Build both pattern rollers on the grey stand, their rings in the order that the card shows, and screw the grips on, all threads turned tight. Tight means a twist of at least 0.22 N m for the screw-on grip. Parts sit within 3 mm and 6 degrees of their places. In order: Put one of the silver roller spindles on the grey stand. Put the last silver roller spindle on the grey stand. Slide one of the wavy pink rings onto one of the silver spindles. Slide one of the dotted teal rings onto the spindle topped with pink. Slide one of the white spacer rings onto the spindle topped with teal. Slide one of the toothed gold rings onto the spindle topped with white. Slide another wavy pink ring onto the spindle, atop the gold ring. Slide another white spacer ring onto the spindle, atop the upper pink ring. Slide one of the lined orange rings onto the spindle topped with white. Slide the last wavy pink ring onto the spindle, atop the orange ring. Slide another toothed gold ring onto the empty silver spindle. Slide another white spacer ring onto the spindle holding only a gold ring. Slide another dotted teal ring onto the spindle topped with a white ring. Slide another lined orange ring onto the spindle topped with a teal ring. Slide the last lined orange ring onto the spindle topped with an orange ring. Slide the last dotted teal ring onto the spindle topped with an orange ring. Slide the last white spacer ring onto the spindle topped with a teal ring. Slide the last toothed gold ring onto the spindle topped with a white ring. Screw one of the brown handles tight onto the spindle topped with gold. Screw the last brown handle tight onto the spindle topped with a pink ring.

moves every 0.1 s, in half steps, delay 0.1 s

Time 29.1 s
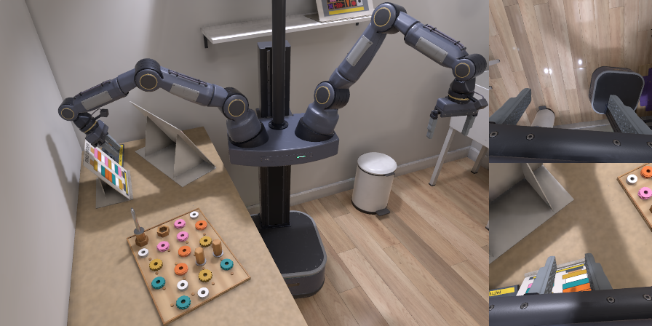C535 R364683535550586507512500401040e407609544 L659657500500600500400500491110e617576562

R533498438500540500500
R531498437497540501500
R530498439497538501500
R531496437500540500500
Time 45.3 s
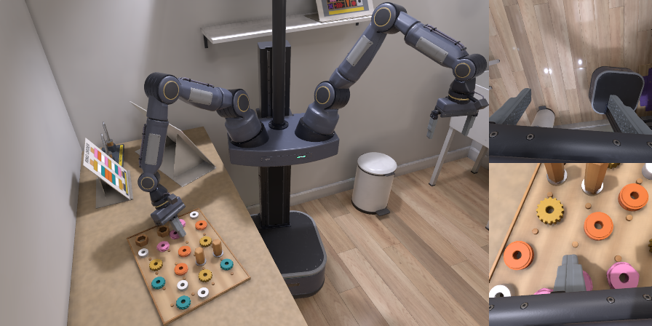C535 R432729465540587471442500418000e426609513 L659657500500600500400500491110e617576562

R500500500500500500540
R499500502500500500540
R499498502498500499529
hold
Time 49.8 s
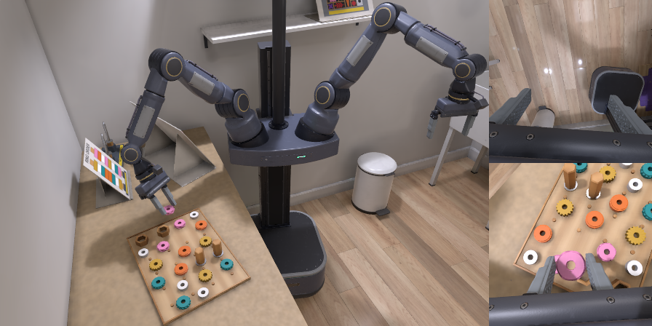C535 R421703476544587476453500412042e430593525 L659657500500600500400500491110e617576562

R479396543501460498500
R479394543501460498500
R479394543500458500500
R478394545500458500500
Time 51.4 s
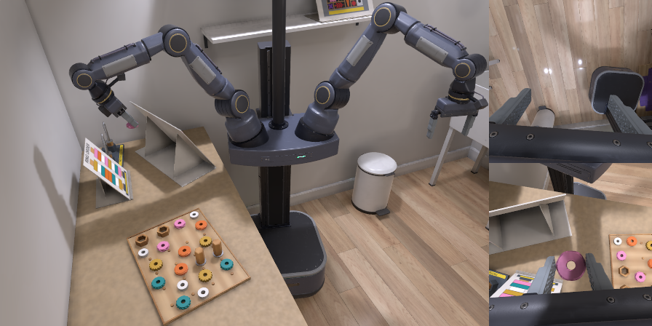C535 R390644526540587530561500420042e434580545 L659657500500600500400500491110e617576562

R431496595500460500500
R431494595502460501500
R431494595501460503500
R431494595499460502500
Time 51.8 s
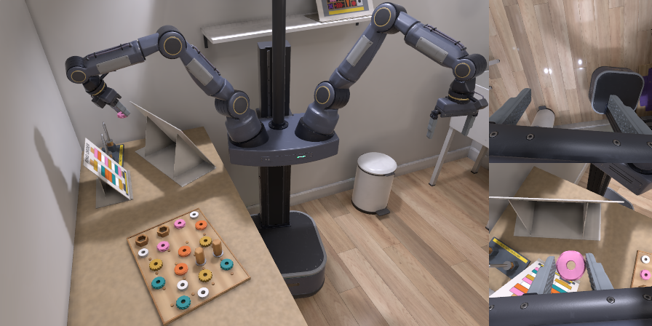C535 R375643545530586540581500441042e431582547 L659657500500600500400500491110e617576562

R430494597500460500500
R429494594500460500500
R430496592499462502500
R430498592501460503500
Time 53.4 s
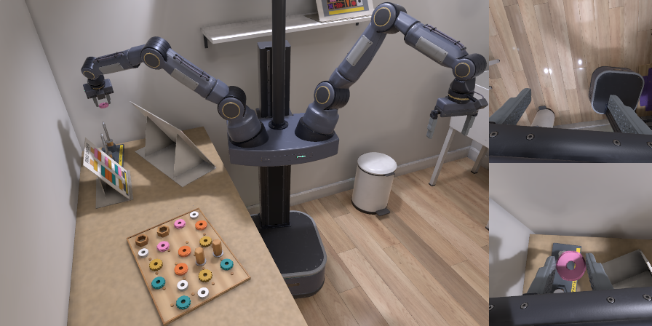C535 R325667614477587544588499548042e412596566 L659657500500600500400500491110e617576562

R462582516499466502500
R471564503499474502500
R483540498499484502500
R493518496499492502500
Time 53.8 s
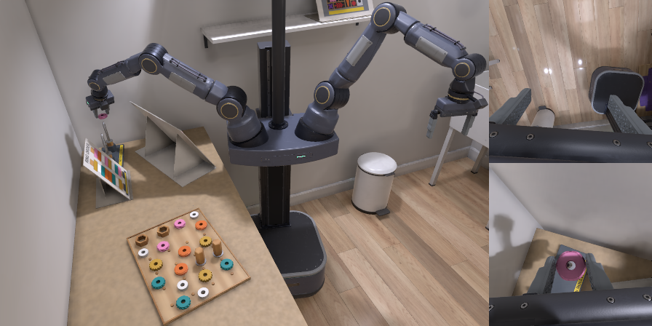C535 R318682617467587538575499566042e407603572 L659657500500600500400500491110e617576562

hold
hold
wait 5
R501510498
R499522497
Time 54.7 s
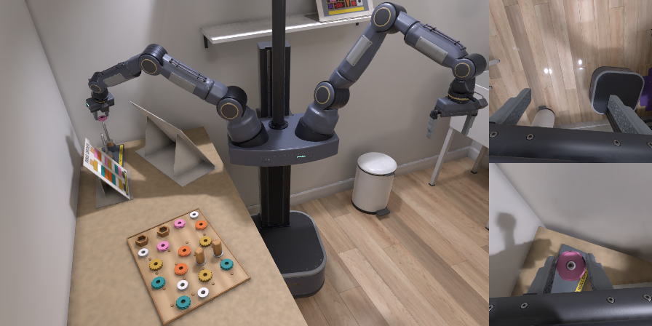C535 R317684617466586537574500568042e407604573 L659657500500600500400500491110e617576562

R499536497
R500544500
R502562501
R502576501
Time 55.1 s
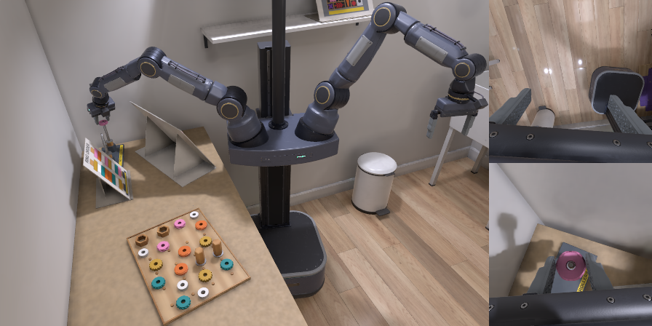C535 R317690616466586537574500568042e405608572 L659657500500600500400500491110e617576562

R502584501
R502582501
R502562501
R500536500500500500514
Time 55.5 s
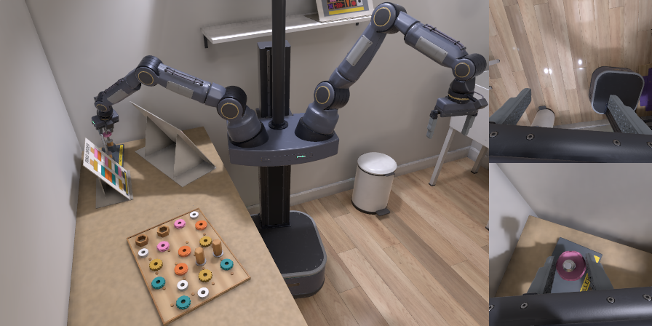C535 R317707617466587537574500568042e400616573 L659657500500600500400500491110e617576562

R501514498
R502506501
hold
hold
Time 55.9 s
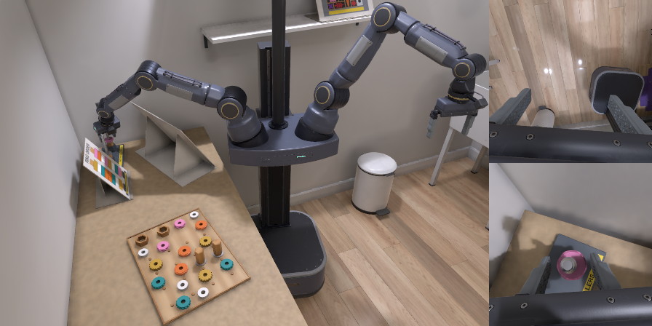C535 R317713616466587537574500568056e399620573 L659657500500600500400500491110e617576562

hold
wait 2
R502486501
R502468501
R502440501
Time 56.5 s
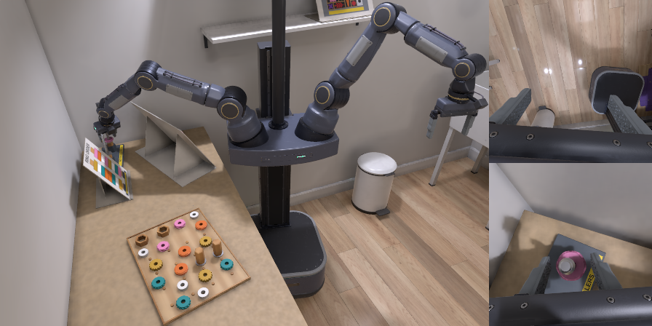C535 R317712617466587537574500568056e399619573 L659657500500600500400500491110e617576562

R504416497
R511400488
R522400476500500500497
R538418454
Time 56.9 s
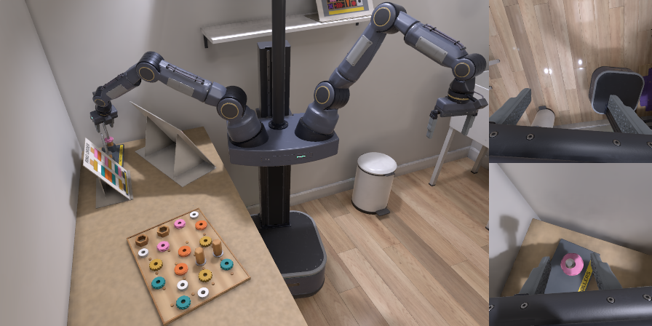C535 R318696616466586537574500568056e404609572 L659657500500600500400500491110e617576562

R552442441498498499500
R553468440
R550486445500498500500
R552498441
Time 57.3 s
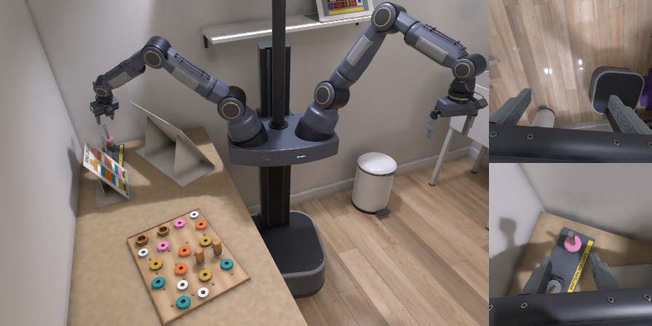C535 R327683605466587536573500569053e413595565 L659657500500600500400500491110e617576562

R558502434500498500500
R568504423
R573504419501498498500
R572506416
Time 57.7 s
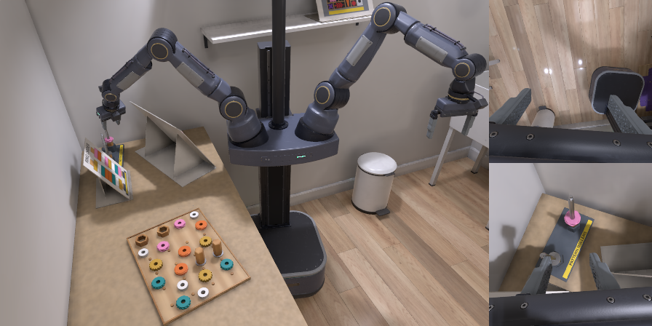C535 R339683590465586536572500570053e422586558 L659657500500600500400500491110e617576562

R573508414498498499500
R571508418498498499500
R574510417
R573512419501498498500
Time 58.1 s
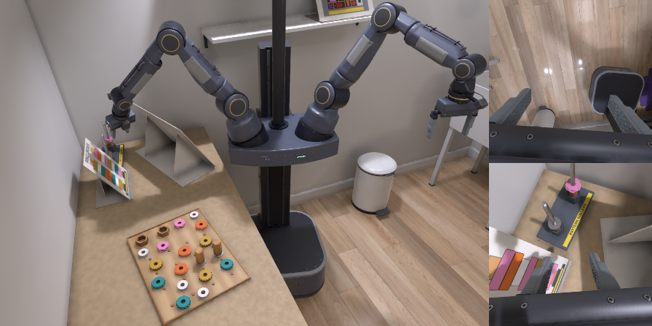C535 R354685572464587535571500571053e432580554 L659657500500600500400500491110e617576562

R572512416
R572512416500498500500
R572510416500498500500
R575512415498498499500
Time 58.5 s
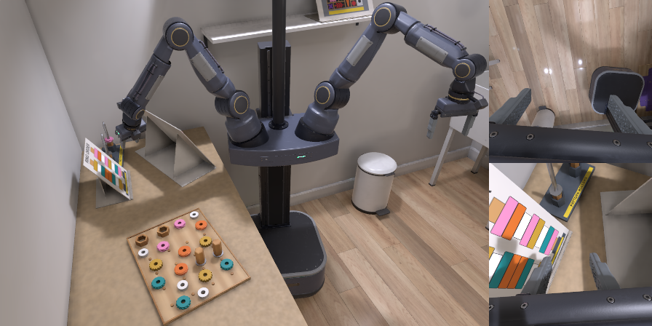C535 R370687555464586535569500572053e438576552 L659657500500600500400500491110e617576562

R571512418498498499500
R572512416
R571510418500498500500
R572510416500496500500e498508474
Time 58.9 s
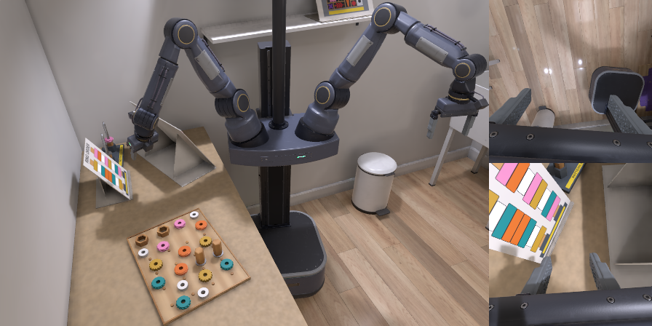C535 R385690537463587534568500573053e440576549 L659657500500600500400500491110e617576562

R574512417
R574512417
R572512416499498497500
R571510418
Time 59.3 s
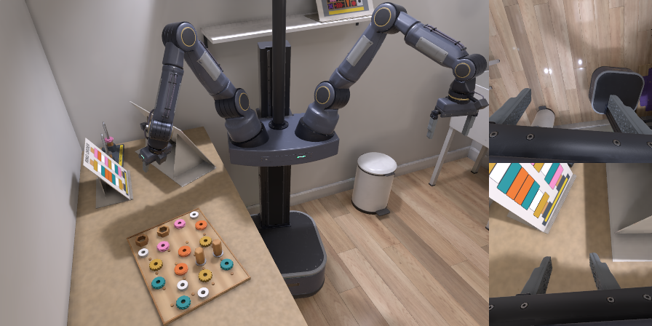C535 R400692518462586534567500574053e440578541 L659657500500600500400500491110e617576562

R569510417500498500500
R572510416500496500500
R572512416
R574512417
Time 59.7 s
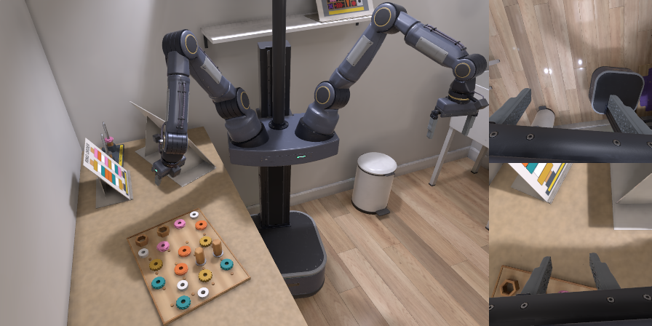C535 R415694501462586533565500576053e442582530 L659657500500600500400500491110e617576562

R575512415498498499500
R572510416
R571510418500496500500
R569514417
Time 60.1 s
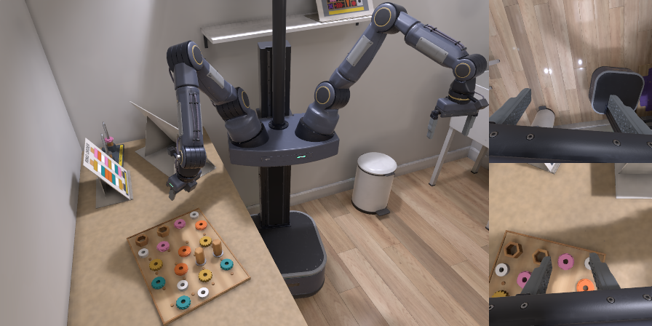C535 R431697482462587532565500576053e447588517 L659657500500600500400500491110e617576562

R571518418
R570522420498498499500
R567526420498496499500
R567532420
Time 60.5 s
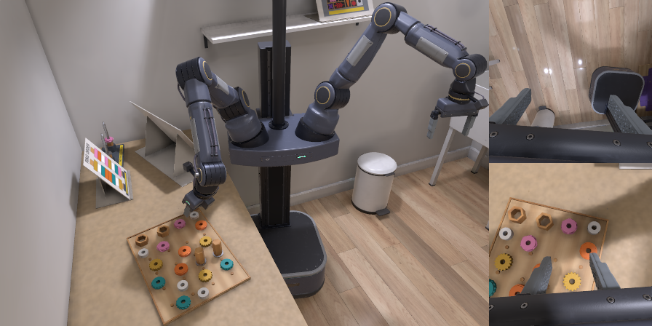C535 R446700465461586532563500577053e455598503 L659657500500600500400500491110e617576562

R567538422500498500500
R567542420500496500500
R566546424
R558546434
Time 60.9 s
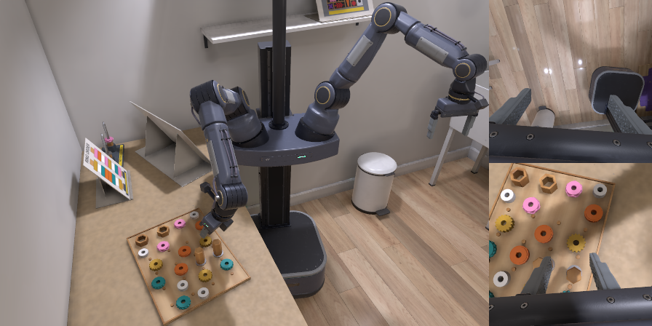C535 R461708447461586532561499579053e466613491 L659657500500600500400500491110e617576562

R549548442498498499500
R533540459
R518530478
R504514493497498501500
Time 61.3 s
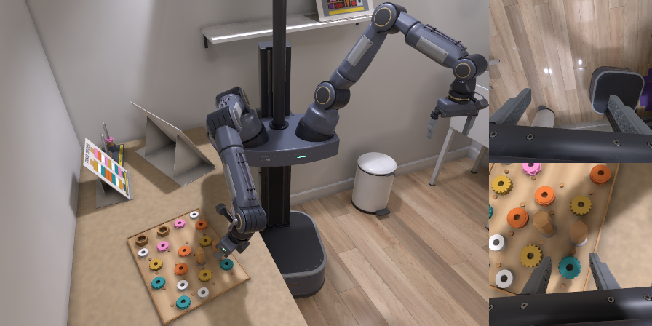C535 R471718435460586531561499580053e476630484 L659658500500600500400500491110e617576562

R498504499
hold
hold
hold
hold
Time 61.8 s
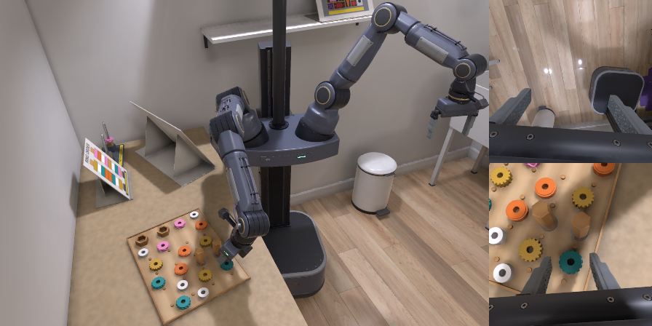C535 R472720434460587530560500580053e477632483 L659657500500600500400500491110e617576562

R498498504
R497498505
hold
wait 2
R496508503
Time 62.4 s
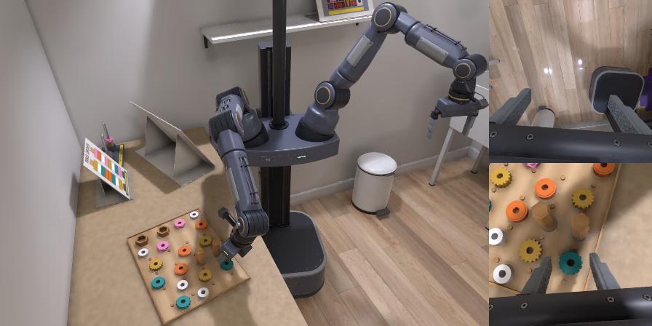C535 R472720434460587530560500580053e477631484 L659657500500600500400500491110e617576562

R494518503
R491534504
R494542503
R496536503
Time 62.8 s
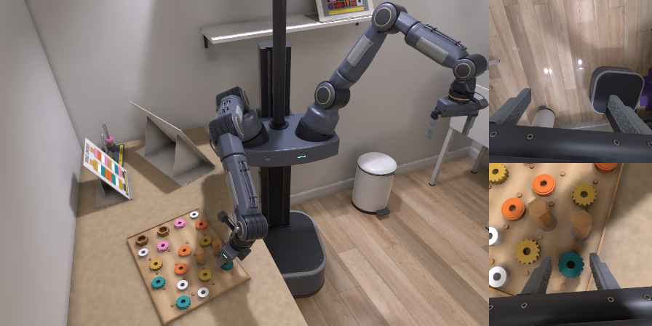C535 R471725435460587530560500580053e477634483 L659657500500600500400500491110e617576562

R497522501500500500460
R499512502500500500460
R499506502500500500460
hold
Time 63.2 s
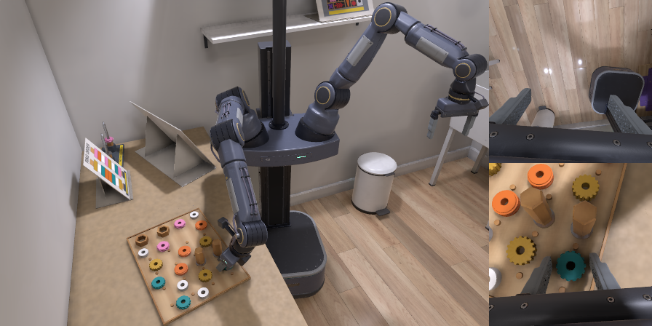C535 R471730435460586530560500580047e477639482 L659657500500600500400500491110e617576562

R499498502500500500460
R499498502500500500490
R499498502498500499490
R499498502498500499490
hold
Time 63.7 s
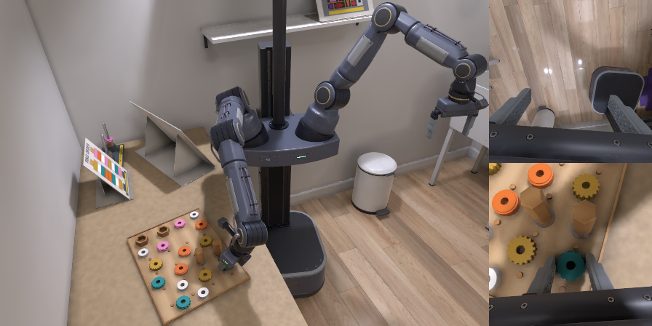C535 R471730434460587530560500580043e477639482 L659657500500600500400500491110e617576562

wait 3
R499486502
R498468504
R496438503
R494416508
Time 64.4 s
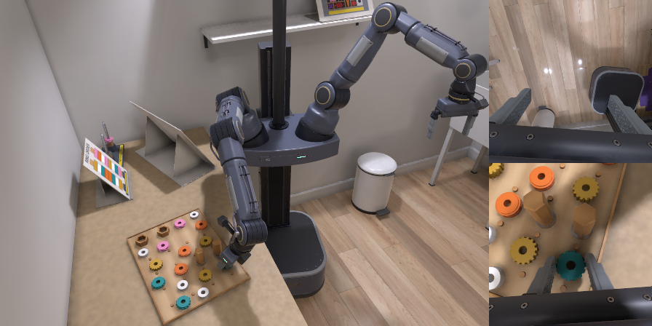C535 R471727434460587529560501580043e477636483 L659658500500600500400500491110e617576562

R478402520e467426519
R458406536e455416528
R440420549503502499500
R428430559503504499500
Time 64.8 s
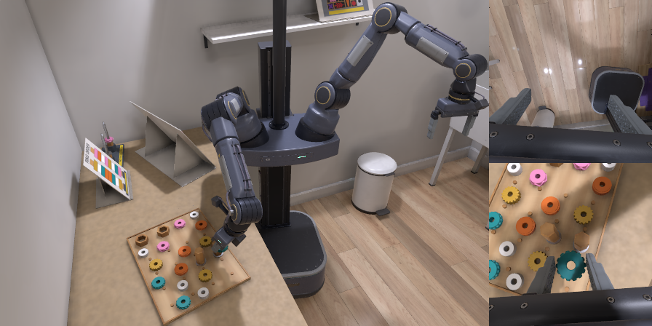C535 R466709438460587529560501580043e471620487 L659658500500600500400500491110e617576562

R420444564
R419450568
R419454568500502500500
R419454568500504500500
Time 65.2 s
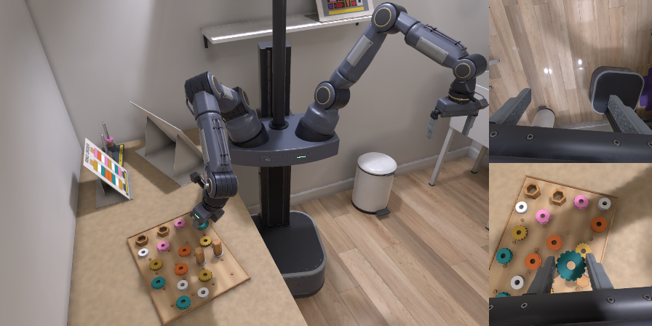C535 R451696451461587531561500579043e459603498 L659657500500600500400500491110e617576562

R416454568
R419454568500504500500
R418456569
R417456571
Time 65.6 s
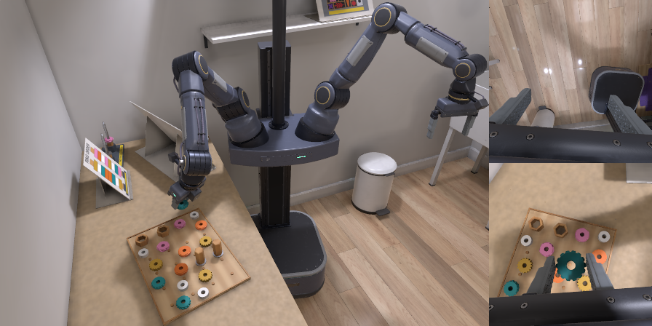C535 R434687465462587531563500578043e450592511 L659657500500600500400500491110e617576562

R418462572502502501500
R418464577502504501500
R421470576
R422472578500502500500
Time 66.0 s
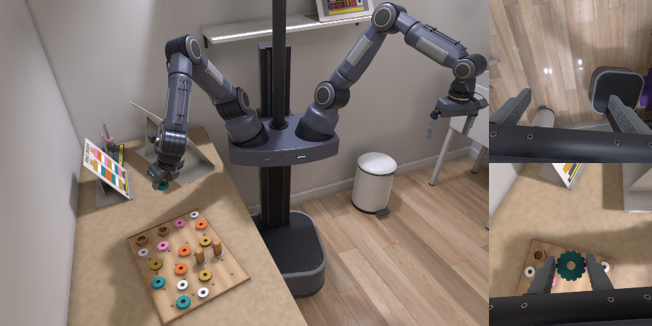C535 R416679480462587532564500577043e444584525 L659657500500600500400500491110e617576562

R423478581500502500500
R421480585
R422484583500502500500
R423488584500504500500
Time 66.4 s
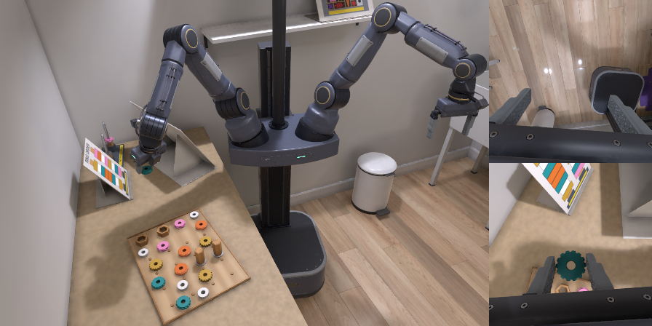C535 R400674496463587533565500576043e442578539 L659657500500600500400500491110e617576562

R424494587
R425496589499502502500
R428498588499502502500
R430500589
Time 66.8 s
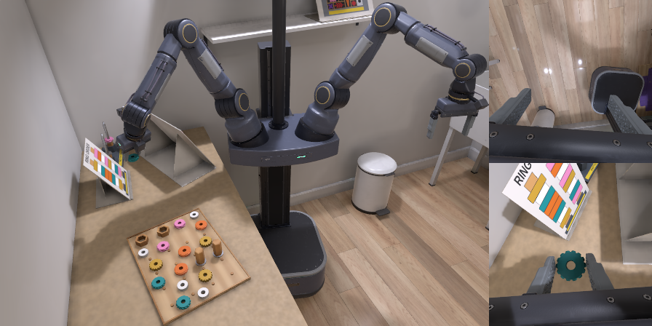C535 R384672514463587533567500574043e441576547 L659657500500600500400500491110e617576562

R430500589500502500500
R429500591500504500500
R431500590
R433502591
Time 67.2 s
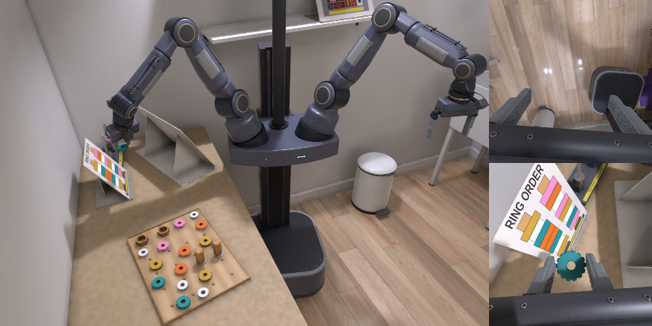C535 R369673533464587534568500573043e440576551 L659657500500600500400500491110e617576562

R436502595499502502500
R436504595
R437506598502502501500
R439506597502502501500
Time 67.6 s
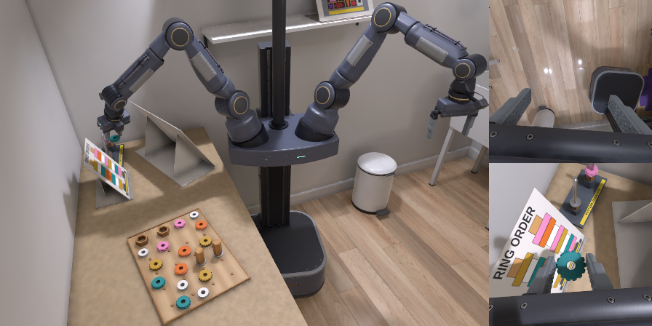C535 R355674552464587534569500572043e436577552 L659657500500600500400500491110e617576562

R441506598500502500500
R443506599499502502500
R442508600499502502500
R445510598500502500500
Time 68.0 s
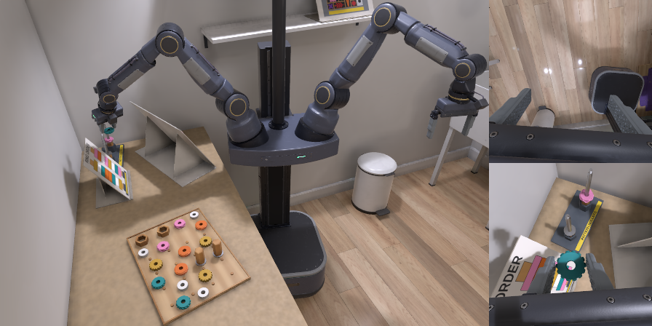C535 R342675573465587535570500571043e428582553 L659657500500600500400500491110e617576562

R447510599500502500500
R447510599500502500500
R447508599
R445510598501502503500
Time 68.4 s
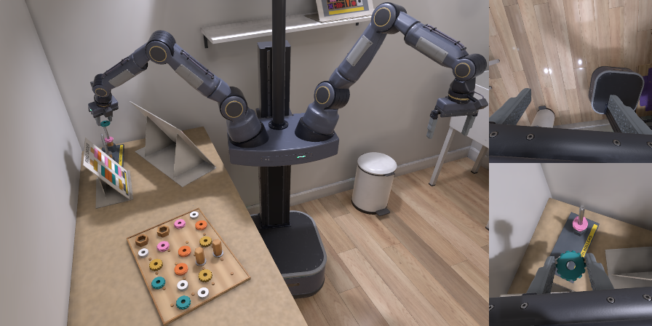C535 R330678593466587536572499570043e418590559 L659657500500600500400500491110e617576562

R448514593501504503500
R456520583
R470522556
R483518532
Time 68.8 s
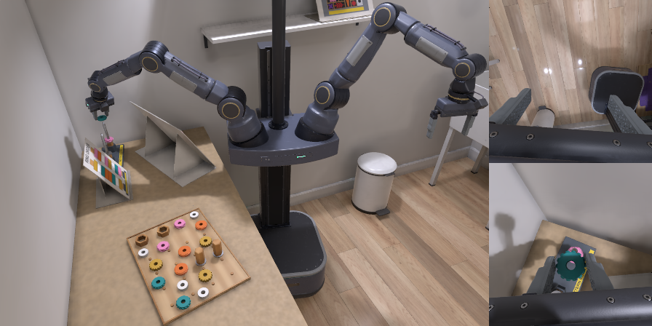C535 R319681613466587537573500568043e408602568 L659657500500600500400500491110e617576562

R494510511
hold
hold
R502498501
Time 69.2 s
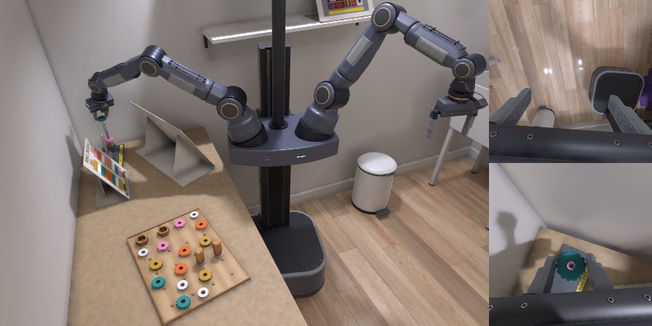C535 R317684617466587537573500568043e406605571 L659657500500600500400500491110e617576562

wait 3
R503498499
hold
R503498499
hold
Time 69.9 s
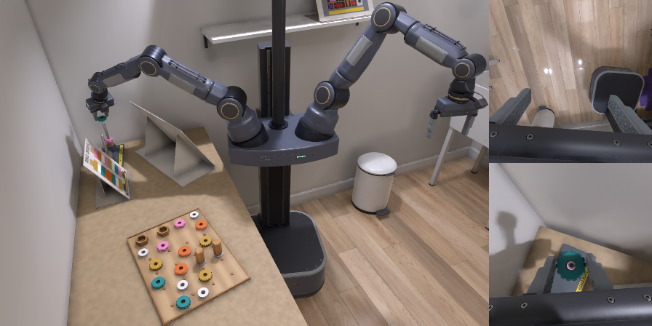C535 R317684617466586537573500568043e406605571 L659657500500600500400500491110e617576562

hold
R501508503
R501520503
R502532501
R502542501
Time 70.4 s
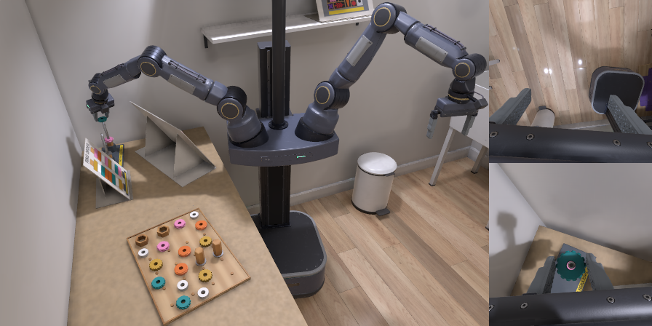C535 R317686617466586537573500568043e406606571 L659657500500600500400500491110e617576562

R502554501
R502568501
R502574501
R502574501
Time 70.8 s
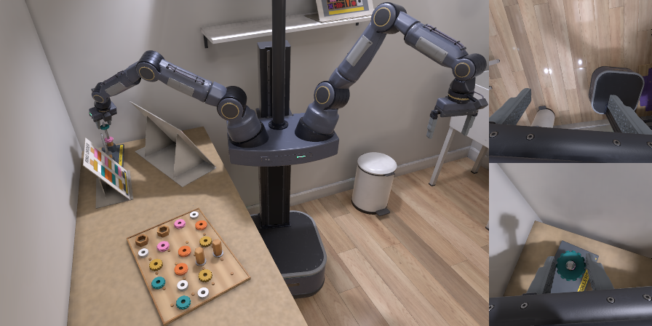C535 R317697617466587537573500568043e403611571 L659657500500600500400500491110e617576562

R502556501
R500534500500500500513
R500512500
R503506499
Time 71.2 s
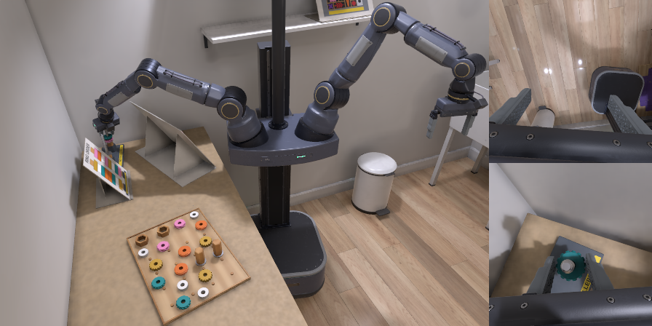C535 R317709617466586537573500568043e400618571 L659657500500600500400500491110e617576562

hold
hold
hold
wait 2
R502486501
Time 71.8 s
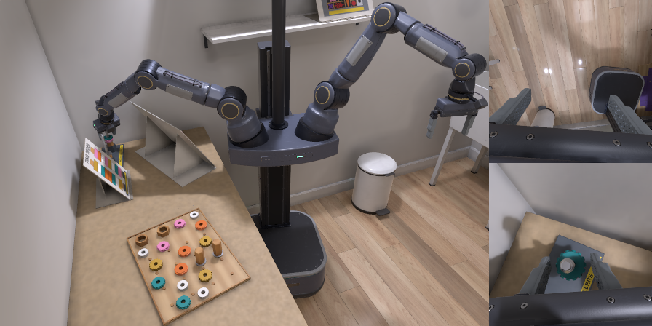C535 R317710617466587537573500568056e399618571 L659657500500600500400500491110e617576562

R503470499500500500488
R511446492
R523430478
R540422460
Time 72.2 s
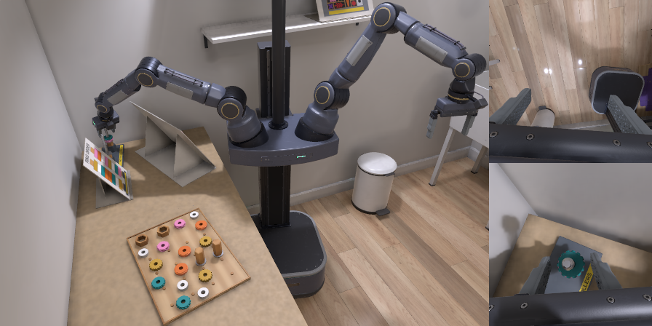C535 R318705616466587537573500568056e401614571 L659657500500600500400500491110e617576562

R557430444
R567442434
R571450431
R574458429
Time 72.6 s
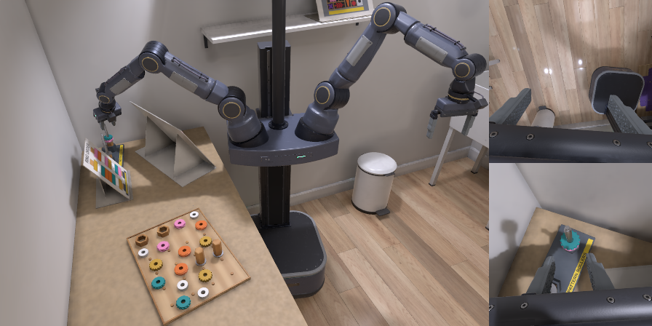C535 R328690605466586537573500568044e411598563 L659657500500600500400500491110e617576562

R575462427
R576470425498502499500
R576476425
R576486425501502498500
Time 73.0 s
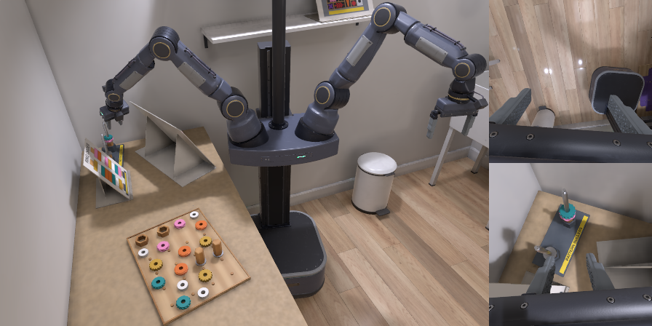C535 R344682589465586536573501568044e425584556 L659657500500600500400500491110e617576562

R577492423
R577496423
R580498423
R577500423
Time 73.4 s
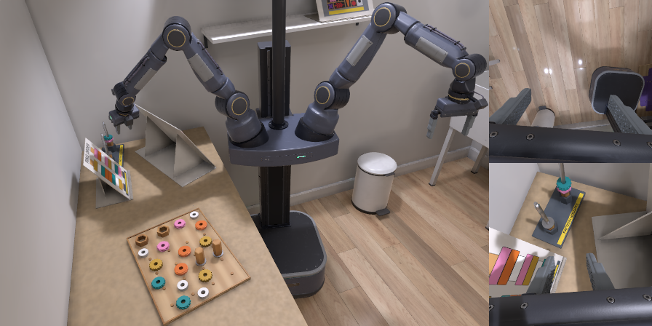C535 R360680573466586537574500568044e438576555 L659657500500600500400500491110e617576562

R578500422
R578500422
R578500422
R577500423
